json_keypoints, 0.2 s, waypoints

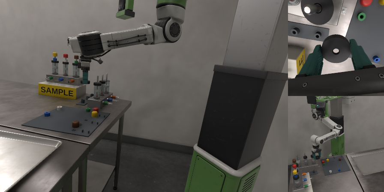R 707 292 176, 0 0 -100, -96 27 0, 56. Base. Camera -314 545 373, 79 -56 -24, -55 -83 12
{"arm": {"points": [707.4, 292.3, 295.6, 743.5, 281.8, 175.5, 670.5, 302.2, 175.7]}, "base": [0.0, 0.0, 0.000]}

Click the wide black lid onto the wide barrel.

{"arm": {"points": [751.2, 270.3, 323.2, 781.5, 261.6, 203.3, 720.8, 278.5, 203.2]}, "base": [-0.1, 0.0, 0.000]}
